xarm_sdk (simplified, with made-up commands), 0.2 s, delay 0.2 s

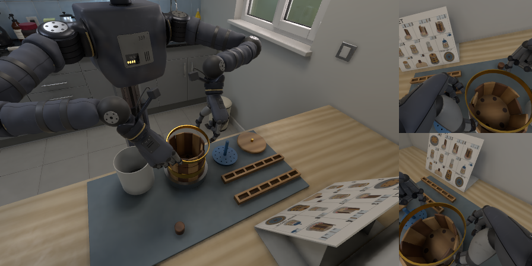R 495 -95 1080, -23 46 -86, 97 11 -20, 38, tips 14 10 124, 16 83 126, 6 44 74, -10 40 66, -21 39 59. L 486 47 1090, -18 -36 -91, -98 -4 21, 38, tips 14 -10 124, 15 -83 125, 6 -43 75, -10 -40 66, -21 -39 59. Base. Camera 843 -290 1530, -56 49 -67, 63 78 5
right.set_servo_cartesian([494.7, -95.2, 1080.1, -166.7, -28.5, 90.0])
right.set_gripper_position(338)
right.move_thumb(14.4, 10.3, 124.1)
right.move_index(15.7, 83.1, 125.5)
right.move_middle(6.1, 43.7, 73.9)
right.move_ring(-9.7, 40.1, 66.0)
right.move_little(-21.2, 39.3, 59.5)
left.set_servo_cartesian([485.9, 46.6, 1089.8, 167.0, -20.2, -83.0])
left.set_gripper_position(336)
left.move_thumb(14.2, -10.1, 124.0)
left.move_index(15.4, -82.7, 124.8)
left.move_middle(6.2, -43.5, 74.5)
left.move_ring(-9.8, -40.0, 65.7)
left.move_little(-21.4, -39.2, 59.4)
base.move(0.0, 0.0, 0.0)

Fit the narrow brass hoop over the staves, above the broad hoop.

right.set_servo_cartesian([470.4, -85.2, 1076.0, -178.9, -25.3, 93.1])
right.set_gripper_position(207)
right.move_thumb(23.4, 15.2, 124.1)
right.move_index(16.7, 78.0, 124.5)
right.move_middle(6.1, 43.7, 74.0)
right.move_little(-20.9, 38.5, 59.4)
left.set_servo_cartesian([467.5, 50.4, 1076.0, 179.2, -24.8, -90.1])
left.set_gripper_position(204)
left.move_thumb(24.1, -14.9, 125.1)
left.move_index(16.1, -80.4, 125.7)
left.move_middle(6.3, -43.5, 74.6)
left.move_ring(-9.9, -40.2, 65.2)
left.move_little(-21.2, -39.2, 59.5)
